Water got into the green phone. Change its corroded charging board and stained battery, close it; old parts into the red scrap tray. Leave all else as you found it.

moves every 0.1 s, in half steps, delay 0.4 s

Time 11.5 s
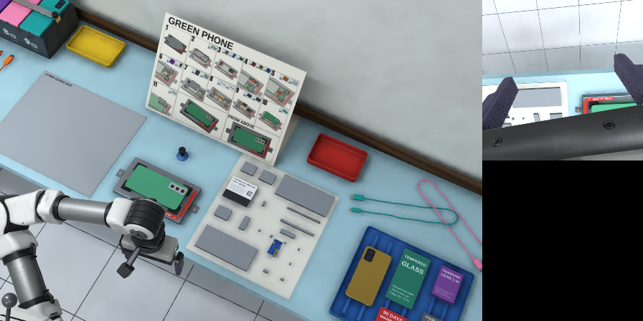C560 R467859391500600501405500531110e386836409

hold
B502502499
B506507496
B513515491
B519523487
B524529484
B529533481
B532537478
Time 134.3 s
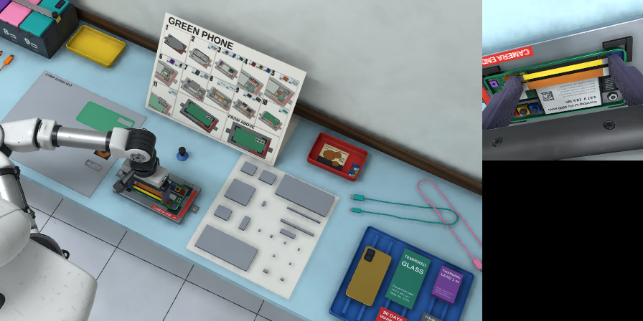C560 R456902459500600500412500547097e365846462

R500498500
R500494500
R500490500
R500490500
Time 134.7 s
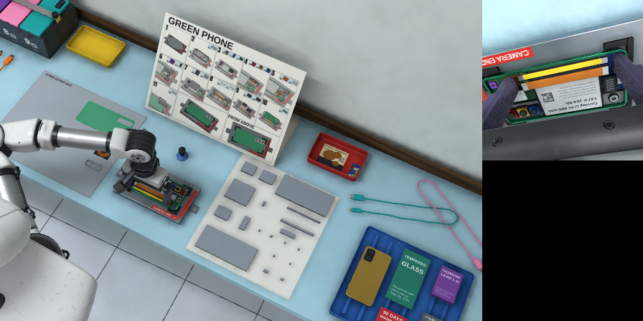C560 R456902459500600500412500547103e365846462

R500494500
hold
hold
R500500500500500500479
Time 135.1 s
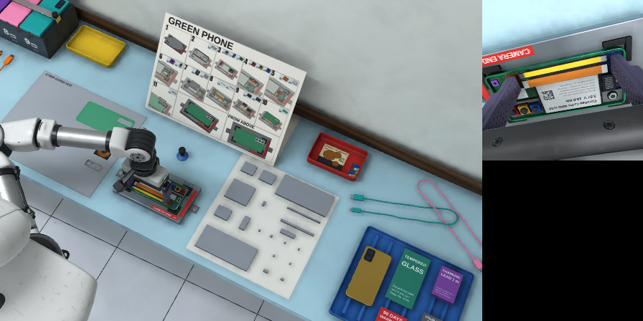C560 R456901459500600500412500547103e365846462

hold
hold
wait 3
R500502500
R500506500
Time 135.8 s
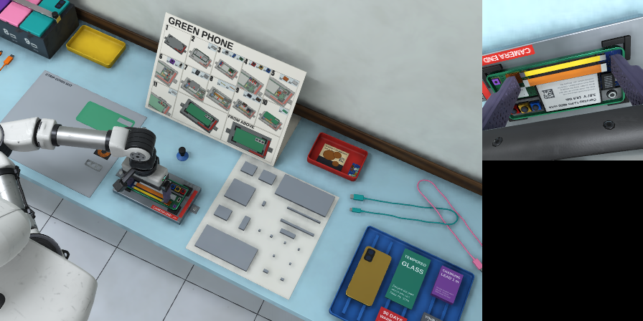C560 R456900459500600500412500547085e365845462

R500510500
R500510500
R500508500
hold
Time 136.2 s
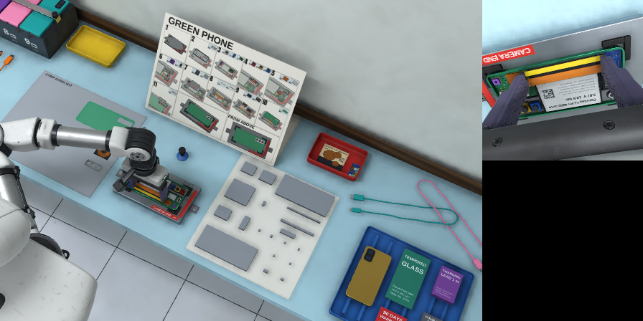C560 R456901459500600500412500547082e365846462

hold
R500492500
R498480502
R489474508
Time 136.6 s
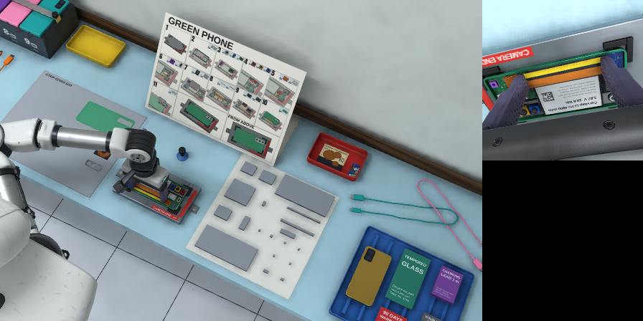C560 R456902459500600500412500547082e365846462

R475476521
R456482538
R440490552500500500477
R428494563
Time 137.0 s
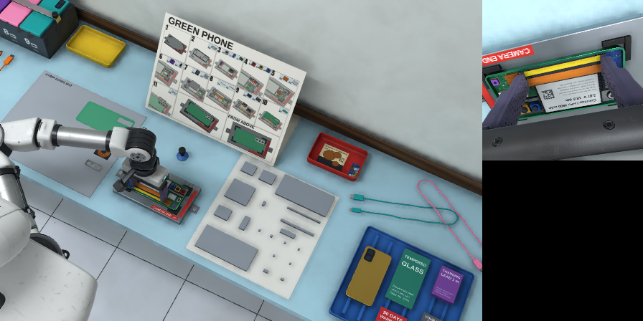C560 R456899460500600500412500547082e364845462

R422496566
R422500568
R422502568
R422502568
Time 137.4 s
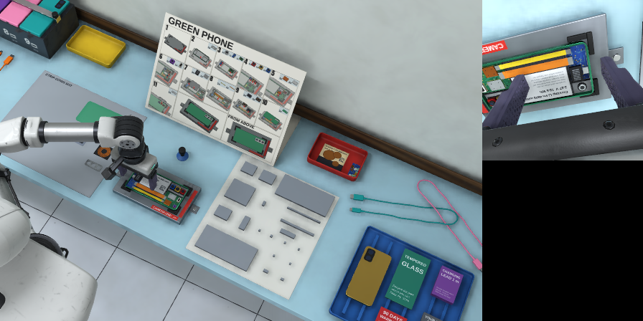C560 R446896469500600500412500547082e354846456

R422502568
R422504568
R422506566
R426512564
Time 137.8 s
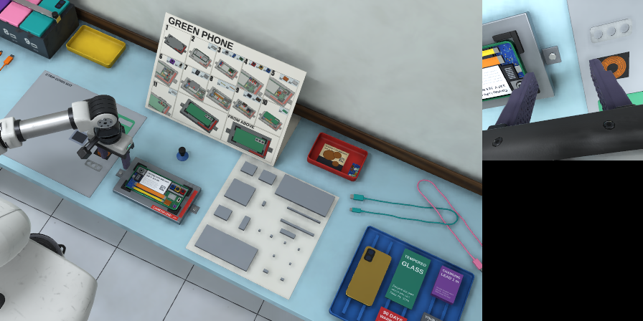C560 R429896483500600499412501547059e344849449

R433518557
R454524540
R475526523
R489520508
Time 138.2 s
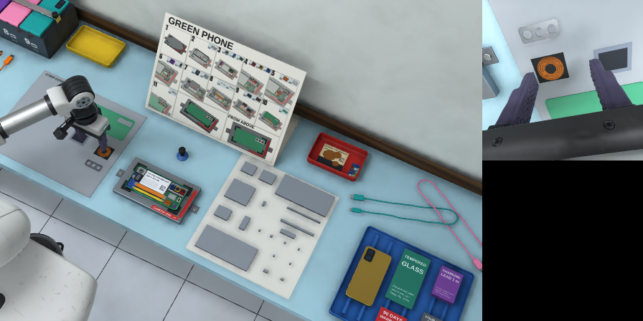C560 R410897499500600499412500547059e339852444

R495510503
R500504500502500500500
hold
hold
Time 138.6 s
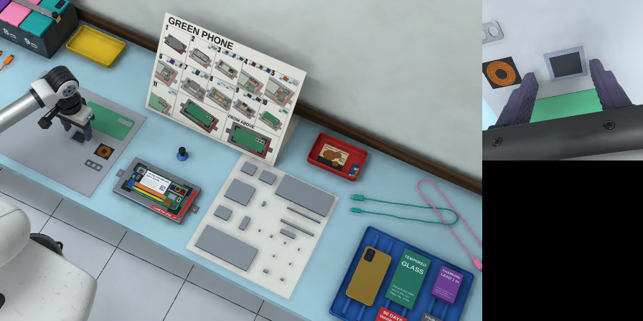C560 R403902505500600499412500547059e338854443

hold
R502510500500500500496
R502520500500502502500
R502520500
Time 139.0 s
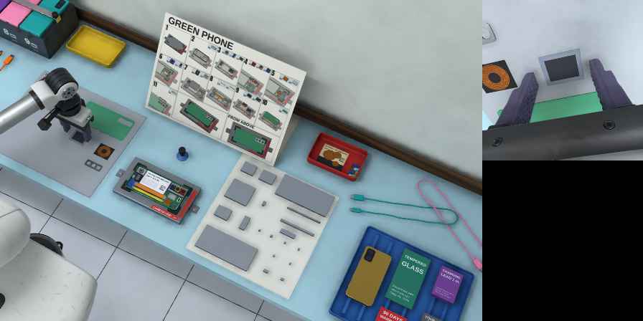C560 R403903505500600500412500547059e337855443

R500514500500500500506
R500510500
R500508500
hold
hold
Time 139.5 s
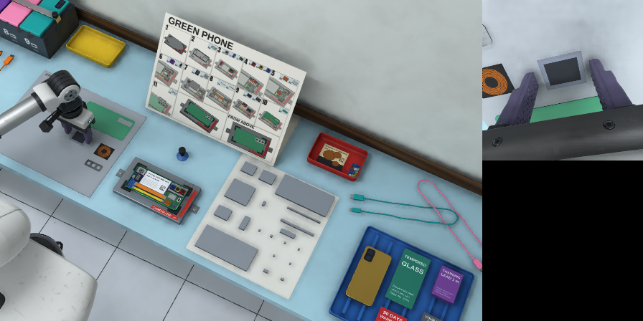C560 R404906505499600500412499547056e338856443

R500504500500500500497
hold
R500504500500500500497
hold
R500504500500500500497
hold
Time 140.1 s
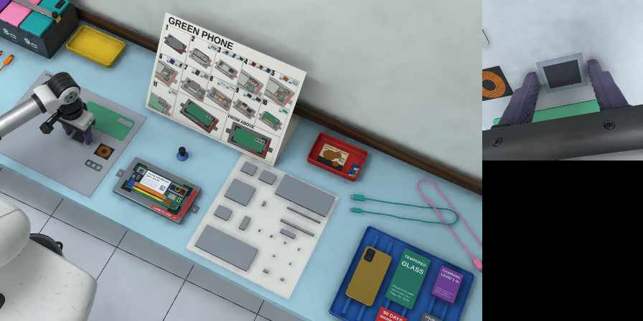C560 R403907505499600501412499547055e337857443

R500504500500500500497
hold
R500504500500500500497
hold
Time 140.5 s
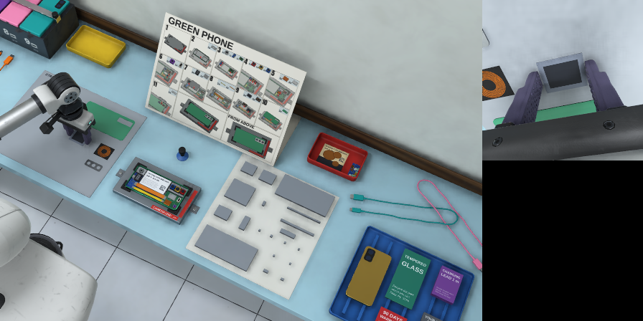C560 R403907505499600501412499547048e337857443

R500504500498500500497
R500504500498500500497
R500504500500500500497
R500504500500500500497
hold
R500502500500500500497
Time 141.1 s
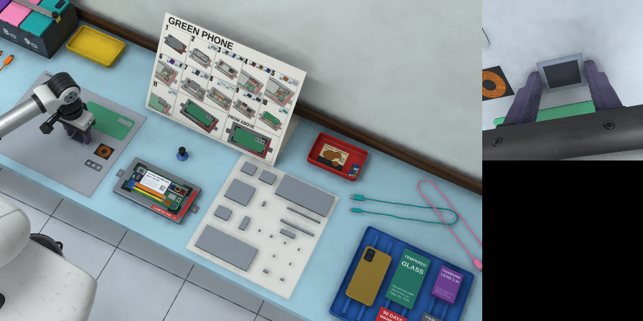C560 R404907505499600500412499547048e337857443

R500494500
R500482500
R507468497
R516462488
R541464469
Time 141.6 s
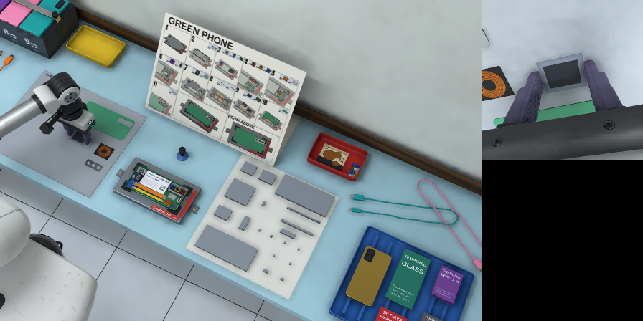C560 R404907505499600501412499547048e337856443

R563470452
R577480440
R584488435498500500500
R586492435
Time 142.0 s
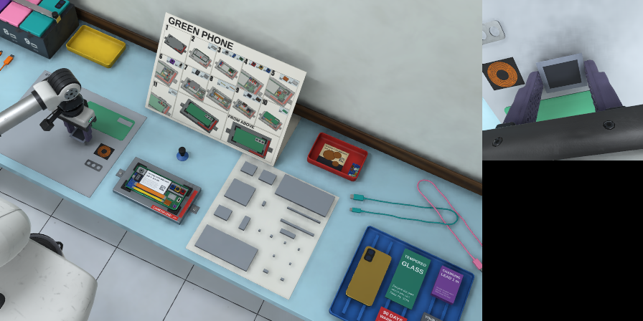C560 R410898501499600501412499547048e338852444

R588496436
R588498434
R588498434
R586498435
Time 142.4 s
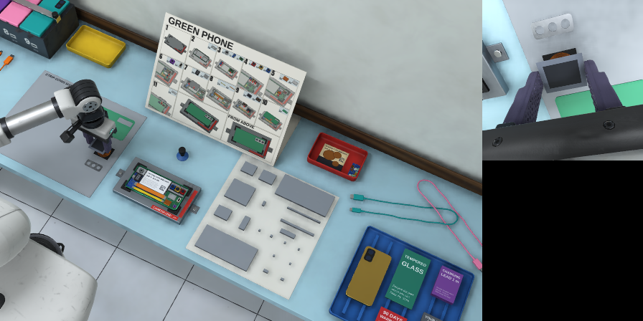C560 R425896489499600501412499547048e344849449

R586500435
R586502433
R586502435
R584504437
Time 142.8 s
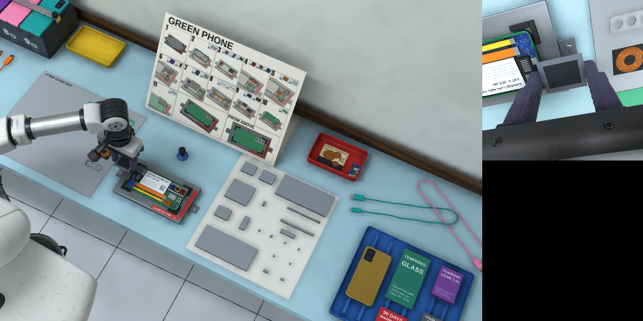C560 R446896473499600501412499547048e355846457

R577508442
R559514456
R538514471
R518512486
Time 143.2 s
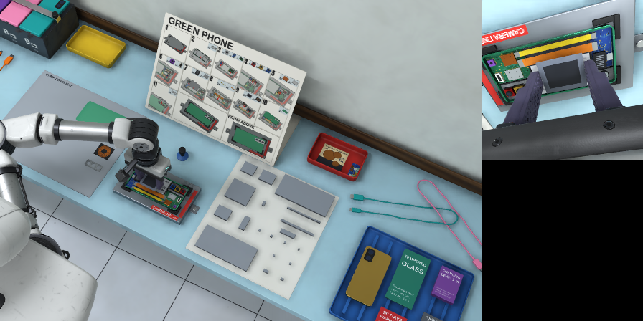C560 R462896461499600501412499547048e371843464

R507508495
R500504500
hold
hold
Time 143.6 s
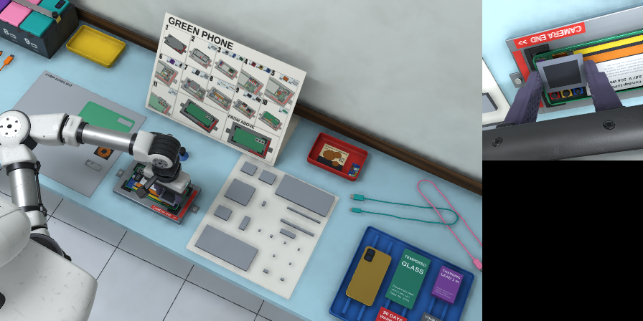C560 R471899454500600500412500547048e381843468

hold
R500504500500498500490
R500506502
R500508502
R500508500
R500506498
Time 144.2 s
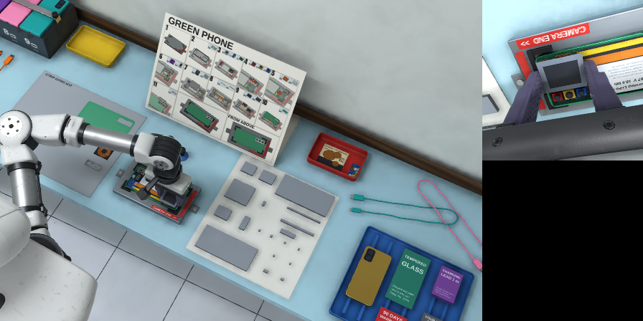C560 R471900454500600500412500547048e381844468

R500504500500500500514
R500502500500500500506
hold
hold
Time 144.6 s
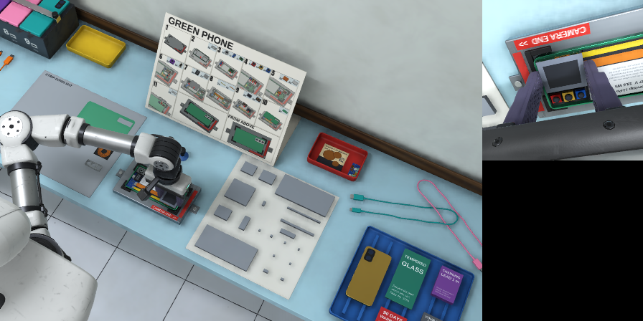C560 R471901454500600500411500546048e381844468

hold
R500496500
R500490500
R500490500
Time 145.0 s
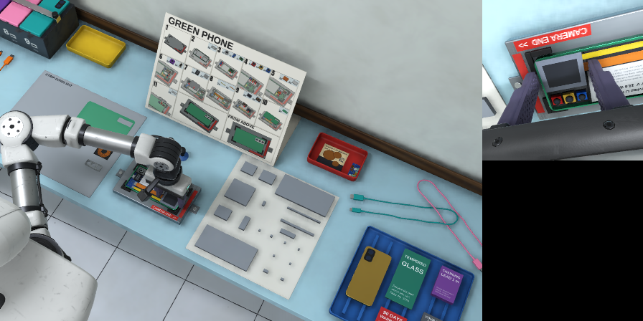C560 R471902454500600500411500546054e381844468

R500494500
hold
hold
R500500500500500500466
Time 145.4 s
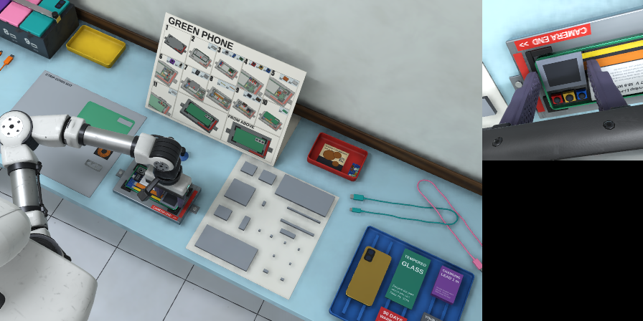C560 R471900454500600500411500546054e381844468

hold
hold
hold
hold
hold
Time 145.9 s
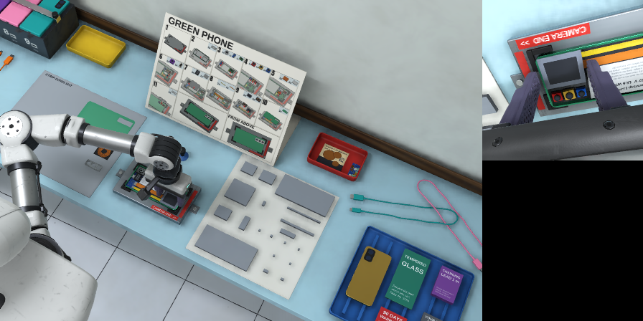C560 R471900454500600500411500546052e381844468

hold
R500504500
R500510500
R500512500
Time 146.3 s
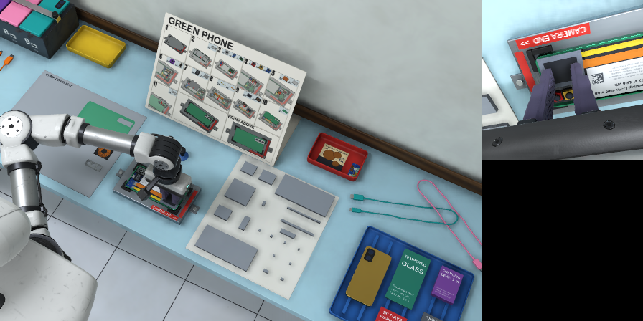C560 R471900454500600500411500546020e381844468

R500510500
hold
hold
R500490500
R498478502
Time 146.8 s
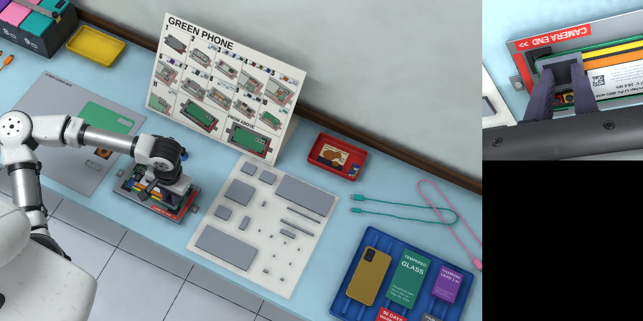C560 R471902454500600500411500546020e381844468

R486474510
R473478522
R450484541
R431490557500500500536
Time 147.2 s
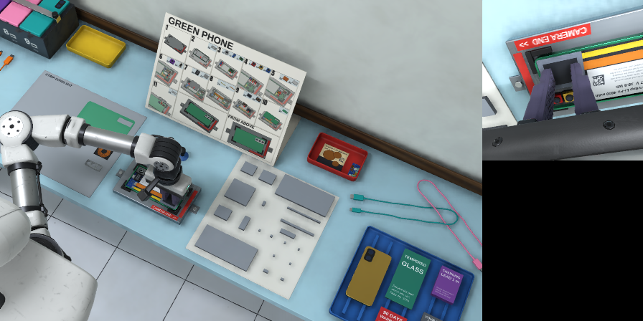C560 R471900454500600500411500546020e381843468

R420494565
R418498567
R415500569
R413502570
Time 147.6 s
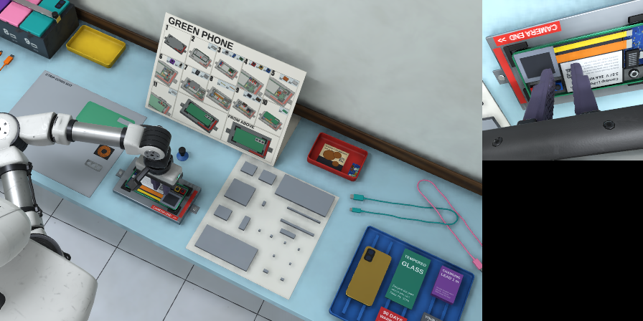C560 R459896464500600500411500546020e370844464

R413504570
R415506569
R420510565
R427518558
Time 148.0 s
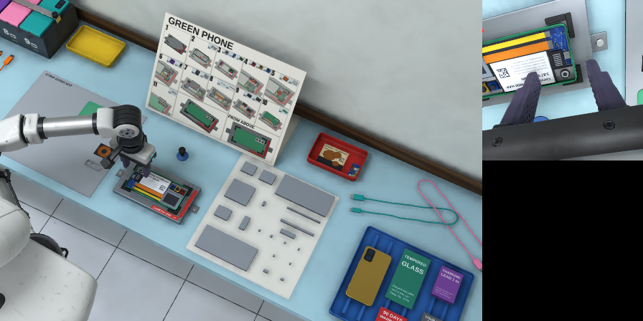C560 R443896477500600500411500546056e355847457

R448526541
R470530524
R488522510
R497512504
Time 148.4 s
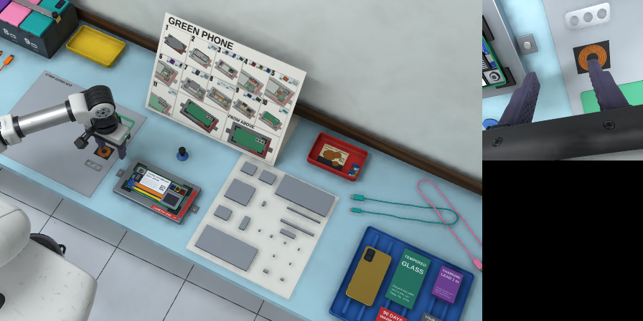C560 R424899492500600500411500546056e345851450

hold
hold
hold
R498510500500502500496
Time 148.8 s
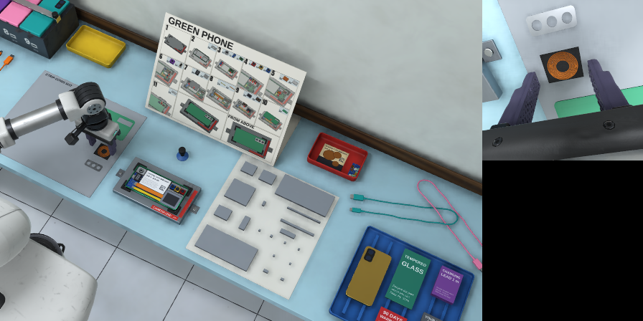C560 R422903494500600500411500546056e343853449

R498518498
R500520498
R500516500
R500512500
R500506500
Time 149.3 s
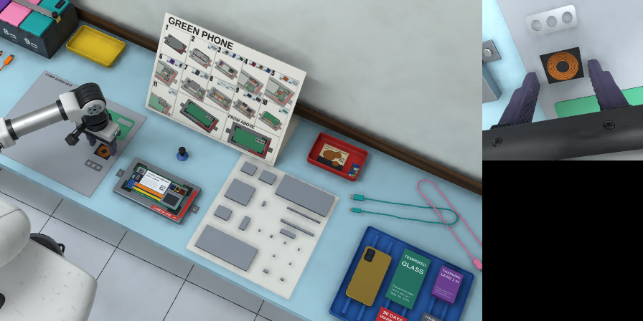C560 R422904494500600500412500547056e343854449

hold
R500504500500500500497
hold
R500502500500500500497
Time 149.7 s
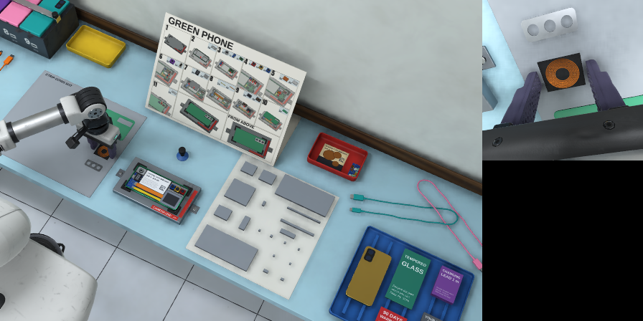C560 R422907494499600500412499547052e343855449

hold
R500502500500500500497
hold
R500502500500500500497
hold
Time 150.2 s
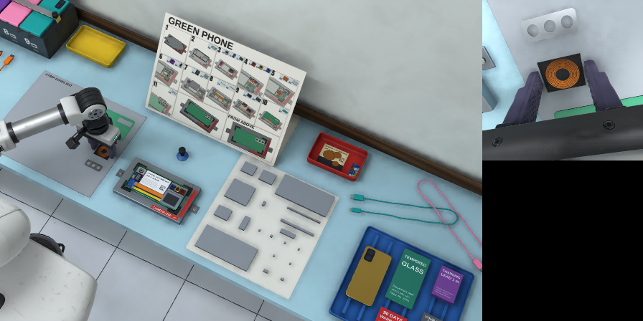C560 R422907494499600501412499547046e343855449

R500502500498500500497
R500502500498500500497
R500502500500500500497
R500504500500500500497
R500502500500500500497
hold
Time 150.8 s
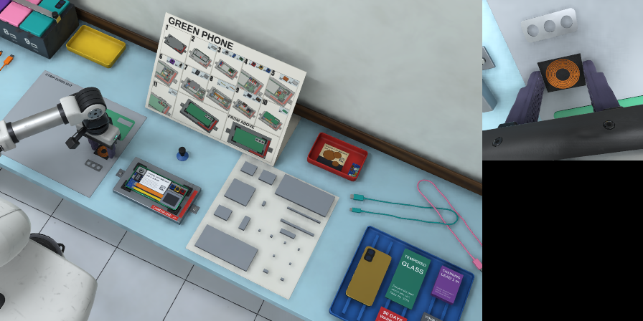C560 R422907494499600500412500547045e343855449

R502494500500500500497
R502482500
R505468497
R511460492
R534460477
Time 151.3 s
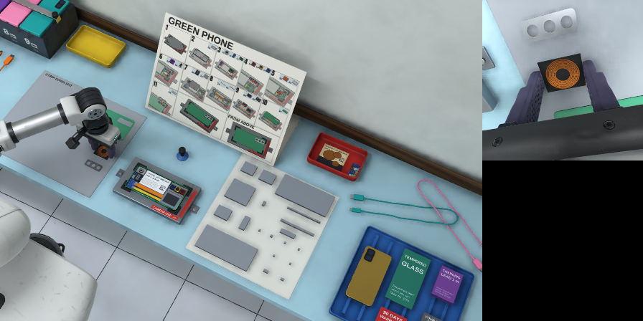C560 R422907494499600500412499547045e343855449

R558466460
R576476448
R583486441498500500500
R585496439
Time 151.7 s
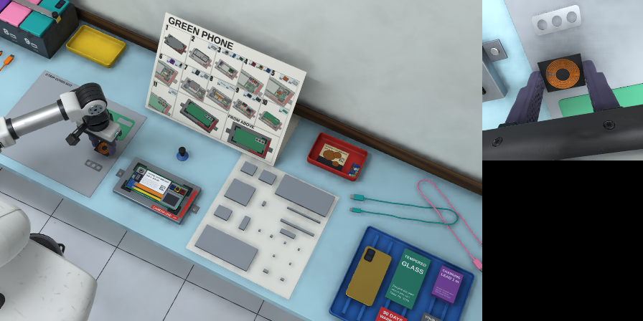C560 R425899491499600501412499547045e345851450

R585500439
R583504443
R576508448
R556514462
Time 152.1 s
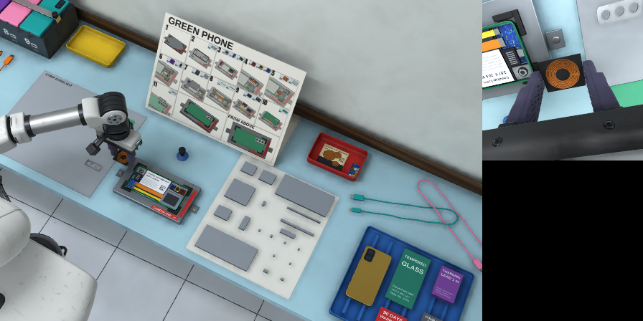C560 R442896479499600500412499547045e355847457

R536518475
R516514488
R505508497
R500504500
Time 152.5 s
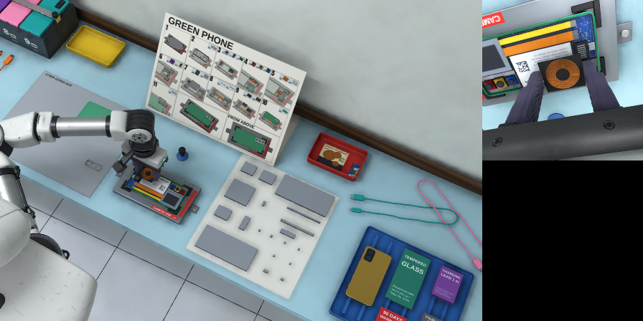C560 R458897469499600500412499547045e368846463

hold
hold
hold
R500504500500498500490
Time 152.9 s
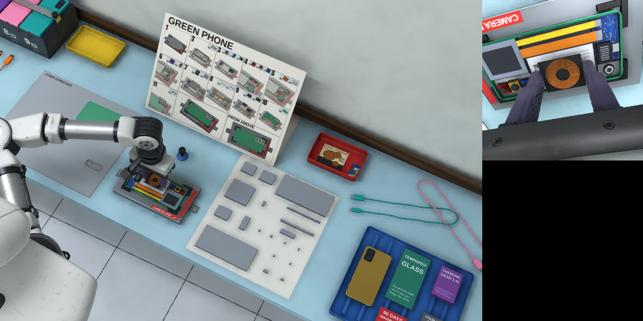C560 R460899467500600500412500547045e369846464

R498508500
R498512500
R500512500
hold
R500504500500500500514
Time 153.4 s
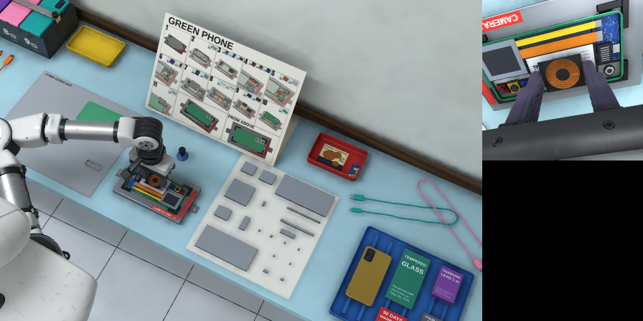C560 R460901467500600500411500546045e369847464

R500502500500500500506
hold
hold
hold
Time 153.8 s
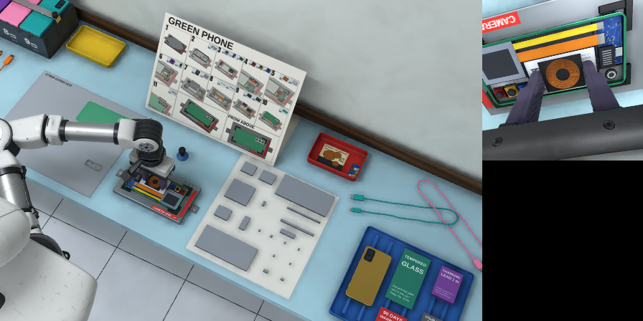C560 R460902467500600500411500546045e369848464

hold
hold
R500496500
R500490500
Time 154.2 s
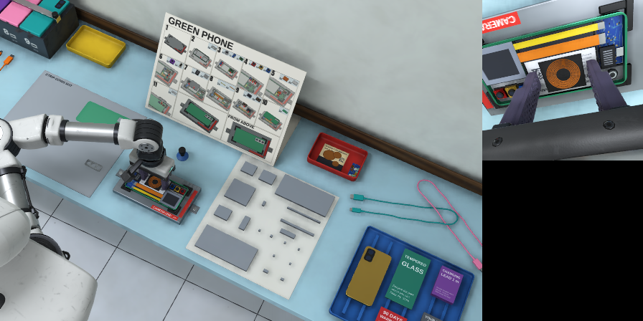C560 R460902467500600500411500546051e369848464

R500490500
R500494502
hold
hold
R500500500500500500465
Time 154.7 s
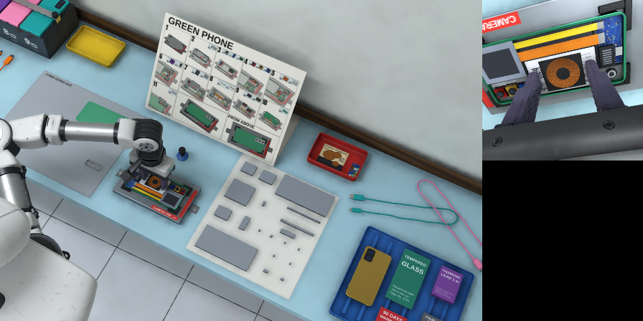C560 R460901467500600500411500546051e369847464

hold
hold
hold
hold
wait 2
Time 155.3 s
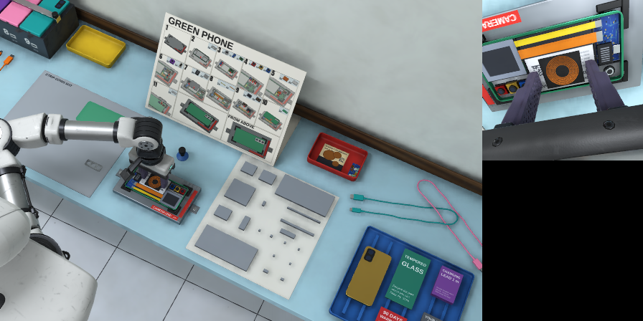C560 R460900467500600500411500546048e369847464

hold
hold
R500504500
R500510500
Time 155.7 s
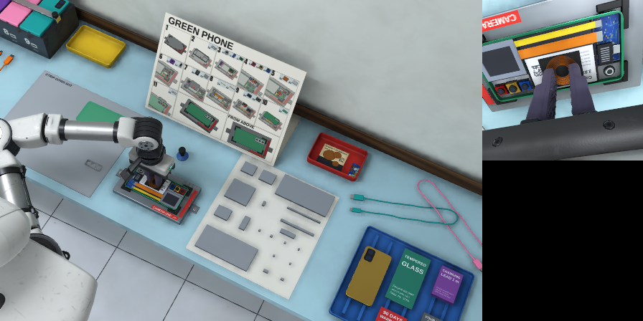C560 R460900467500600500411500546016e369847464

R500512498
R500508498
R500504500
hold
hold
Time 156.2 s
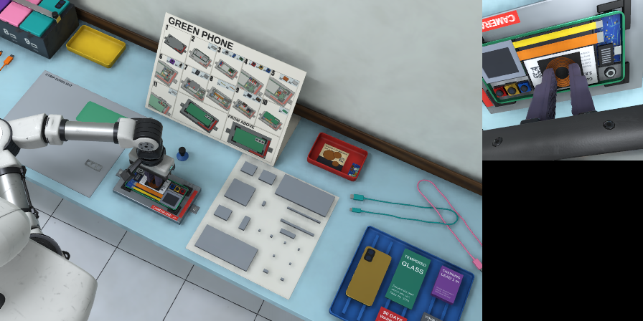C560 R460902467500600500411500546016e369848464

R500492500
R498480502500498500500
R490474515500492500500
R477476531500480500500
R460482553500458500500
R445488573500438500540
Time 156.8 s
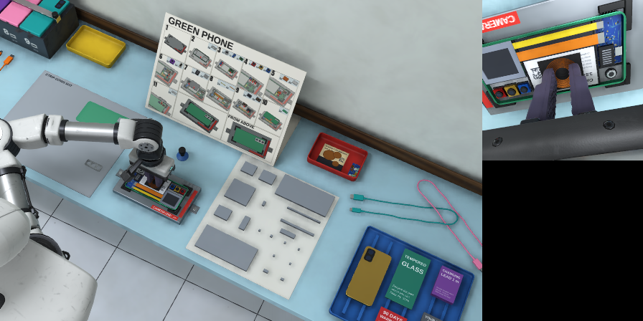C560 R460901467500600500411500546016e369847464

R436494584500430500540
R433498589500428500540
R433502589500428500540
R433502589500428500540
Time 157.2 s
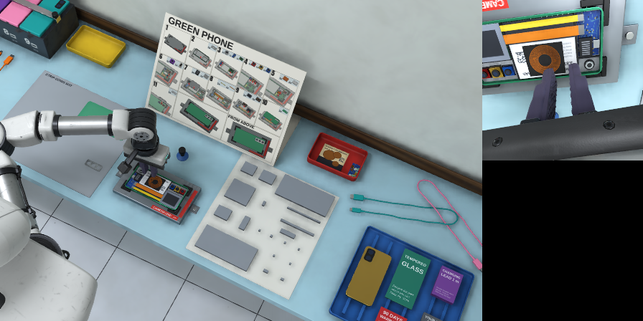C560 R454896476500600500403500525016e363844461

R433504589500430500540
R432506591502430502534
R435510588502428502500
R442516579500430500500
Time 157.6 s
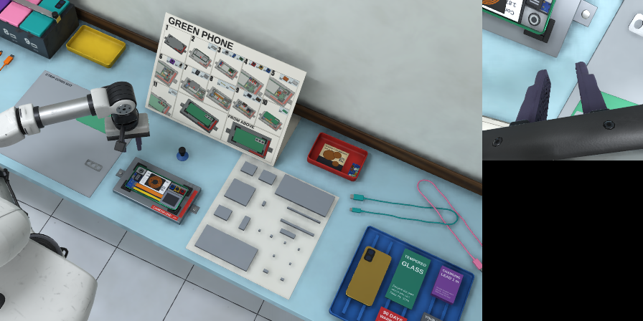C560 R439896495500600500404500472044e356844457

R458524557500440500500
R475530533502452502500
R492522515502472502500
R499512504
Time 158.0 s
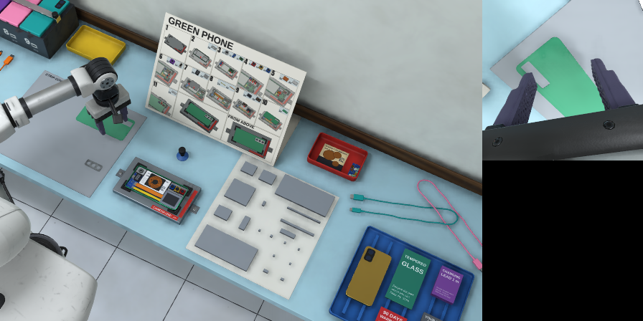C560 R425897514500600500431500427077e355844456

hold
hold
hold
R498510500500502498496
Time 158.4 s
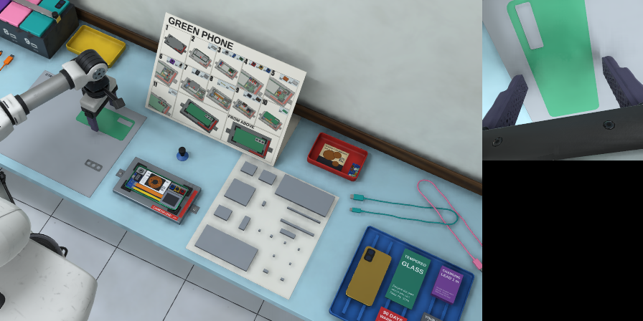C560 R421902520500600500455500411086e355845457

R498520500
R498522500
R500516500500502500506
R500510500
